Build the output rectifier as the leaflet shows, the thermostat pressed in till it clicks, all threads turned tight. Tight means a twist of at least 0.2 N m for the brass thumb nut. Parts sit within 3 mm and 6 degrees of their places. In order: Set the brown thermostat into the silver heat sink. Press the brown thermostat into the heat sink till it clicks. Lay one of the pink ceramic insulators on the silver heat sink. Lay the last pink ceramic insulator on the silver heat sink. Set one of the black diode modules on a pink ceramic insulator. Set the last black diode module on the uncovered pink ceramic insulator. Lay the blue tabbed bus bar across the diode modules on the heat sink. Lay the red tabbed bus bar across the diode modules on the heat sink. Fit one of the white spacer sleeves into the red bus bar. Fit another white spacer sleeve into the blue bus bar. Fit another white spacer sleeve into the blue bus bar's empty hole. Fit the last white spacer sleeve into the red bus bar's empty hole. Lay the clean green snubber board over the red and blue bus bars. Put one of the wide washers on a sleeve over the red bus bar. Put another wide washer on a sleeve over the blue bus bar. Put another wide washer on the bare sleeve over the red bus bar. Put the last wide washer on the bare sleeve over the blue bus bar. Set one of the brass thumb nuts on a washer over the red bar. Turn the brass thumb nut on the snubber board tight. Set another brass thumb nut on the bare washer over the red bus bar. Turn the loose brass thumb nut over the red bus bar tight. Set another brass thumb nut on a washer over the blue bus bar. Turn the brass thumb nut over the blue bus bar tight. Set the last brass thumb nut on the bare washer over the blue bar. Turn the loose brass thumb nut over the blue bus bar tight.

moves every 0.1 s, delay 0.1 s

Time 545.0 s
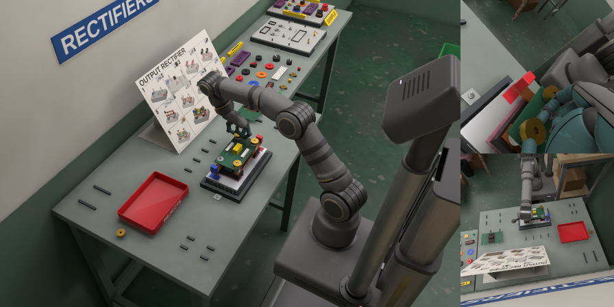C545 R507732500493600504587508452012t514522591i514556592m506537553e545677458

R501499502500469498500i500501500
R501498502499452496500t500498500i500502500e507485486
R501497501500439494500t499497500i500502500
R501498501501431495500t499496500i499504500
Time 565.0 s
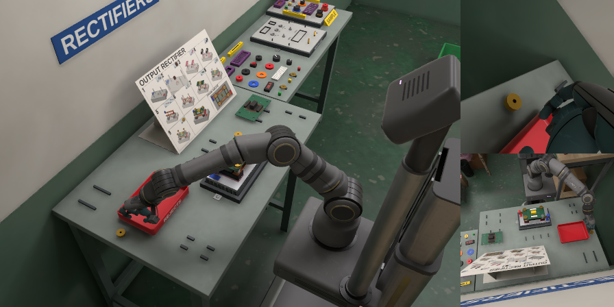C545 R432744422501600500404501527024t513515591i513565591m506537562e532677433

R470518501
R487509503
hold
hold
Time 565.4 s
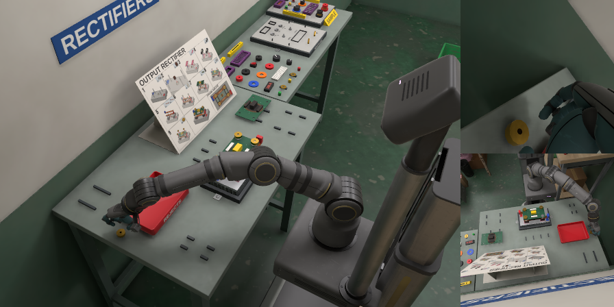C545 R418751421500600501403500526024t513515591i513565591m506537562e521693430

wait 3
R501500502
hold
R501499502
hold
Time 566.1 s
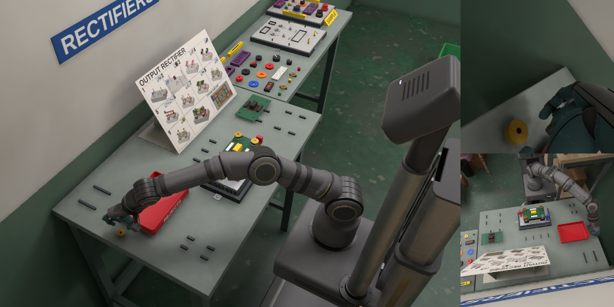C545 R418751421500600500404500526024t513515591i513565591m506537562e521693430

hold
hold
R498505497499499500500
R496512494
R496517494
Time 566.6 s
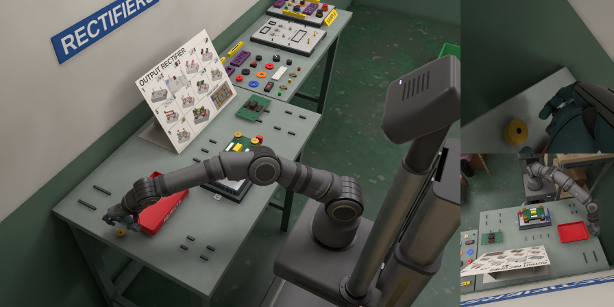C545 R418752421500600500403500526024t513515591i513565591m506537562e521693430

R498517497
R500512500
hold
hold
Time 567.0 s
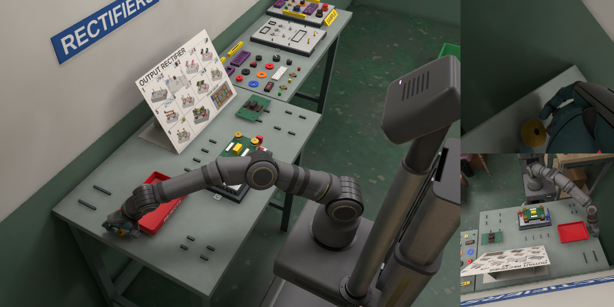C545 R417757419500600500403500526024t513515591i513565591m506537562e520696429

hold
hold
Rt501505500i501495500
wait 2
Ri500495500
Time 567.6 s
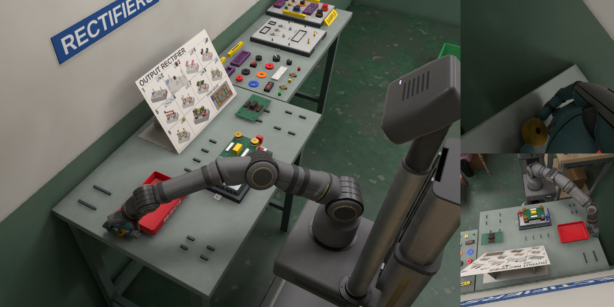C545 R417757420500600500403500526021t514516591i514563592m506537562e520696429

Ri500495500
Rt500502500i500495500
Rt500503500i500495500
Rt500500499i500499499
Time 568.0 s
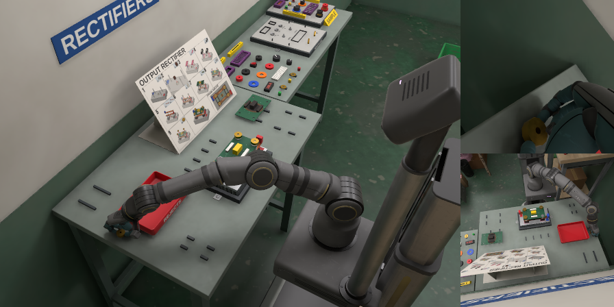C545 R417757420500600500403500526015t514520591i514556592m506537562e520696429

Rt500503498i501496498m500500498
Rt500506497i501494496m500500497
R498488504500496500500t500507498
R493468509500490500500t500507498i501492497m500500497
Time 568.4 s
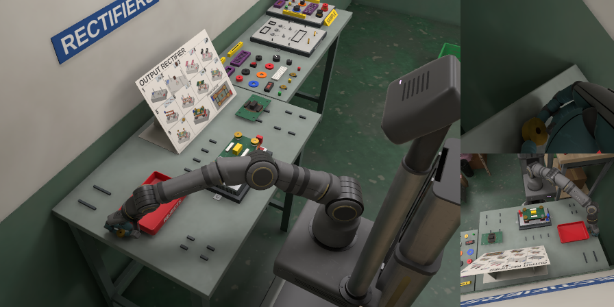C545 R417757420500600500403500526013t514521590i515555591m506537561e520696429

R497450522500481500500m500500497
R509441536500472500500t501507498i501492498e513486539
R527444549500463500500m500500497
R543453555500456500500
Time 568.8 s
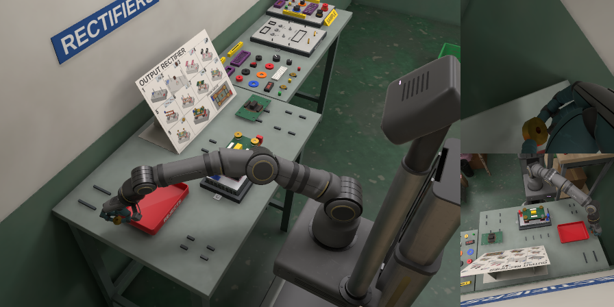C545 R417744425500600500400500507012t514522590i515555591m506537557e521695435

R555463557500452500500
R562471556499449500500m500500498
R566477555499448500500
R569483553499447500500
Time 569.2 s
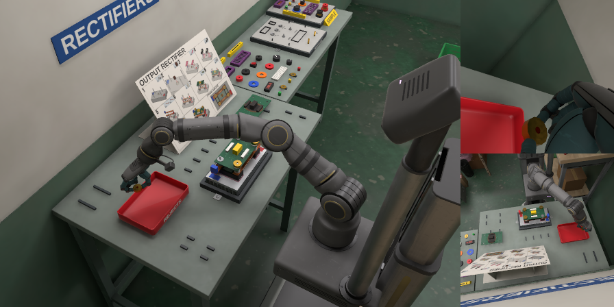C545 R433730444500600501410501456011t515522591i514555592m506537555e533688456

R572487551499447500500m500501498
R574491549499447499500e515515525
R576494545500446499500e514513521
R578498542500446498500
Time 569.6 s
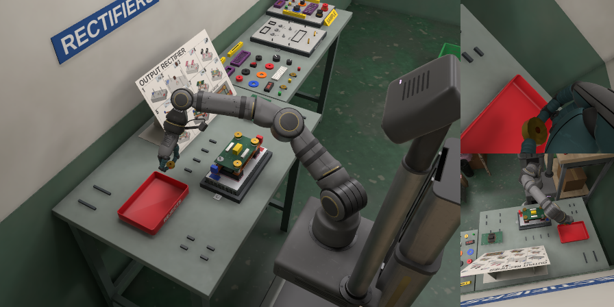C545 R457725461499600500453500412012t515522591i514555592m506538553e542691468

R575502534500450498500
R568505524500456498500
R551506513500468498500
R530504505500481498500
